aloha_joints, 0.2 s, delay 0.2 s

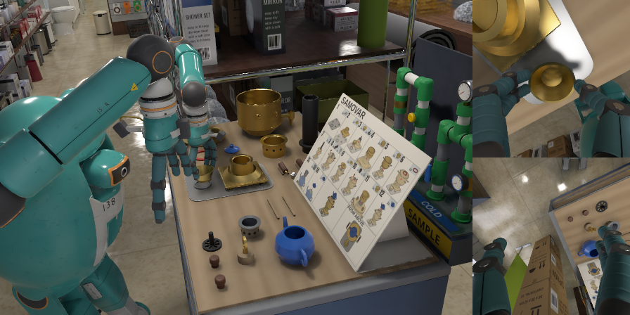R joints 109 80 -61 96 114 -114 -42, 410 -297 315, 0 0 -100, 0 100 0, 126, tips 0 -75 146, 12 74 147, -12 74 147. L joints 95 78 -80 133 -83 79 -33, 339 207 74, 1 -1 -100, -31 -95 0, 60, tips 0 41 146, 12 -36 146, -12 -37 147. Torso joints 477. Base. Camera 644 -956 727, -15 87 -46, 99 14 -7
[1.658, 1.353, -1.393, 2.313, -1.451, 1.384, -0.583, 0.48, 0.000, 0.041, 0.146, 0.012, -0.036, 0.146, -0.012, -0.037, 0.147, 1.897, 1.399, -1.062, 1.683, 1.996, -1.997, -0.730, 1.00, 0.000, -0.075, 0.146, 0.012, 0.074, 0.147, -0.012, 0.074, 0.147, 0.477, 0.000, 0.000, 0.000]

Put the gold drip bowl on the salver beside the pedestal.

[1.638, 1.376, -1.399, 2.338, -1.464, 1.373, -0.580, 0.36, 0.000, 0.035, 0.144, 0.012, -0.031, 0.146, -0.012, -0.032, 0.146, 1.898, 1.399, -1.063, 1.684, 1.995, -1.997, -0.729, 1.00, 0.000, -0.075, 0.146, 0.012, 0.074, 0.147, -0.012, 0.074, 0.147, 0.477, 0.000, 0.000, 0.000]
